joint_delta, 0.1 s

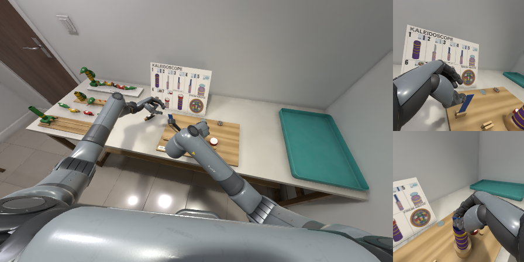R joints 15 1 -46 107 132 96 -62, 527 38 190, 69 18 -70, 37 -92 14, 0, tips 17 41 123, 24 55 124, 6 53 124, -13 42 57. L joints 24 38 -6 69 101 -57 -12, 652 260 161, -2 -82 -57, -98 13 -15, 24, tips 17 -26 123, 25 -67 124, 6 -67 125, -13 -40 67. Torso joints 741. Base. Head 5 54. Camera 123 7 706, 58 5 -81, 9 -100 0

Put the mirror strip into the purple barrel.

R496505496488501490515500t500499500i500501500m500501500r500499500 L499501500502500500501501t500500500i500500499m500500500r500500501 B500500500
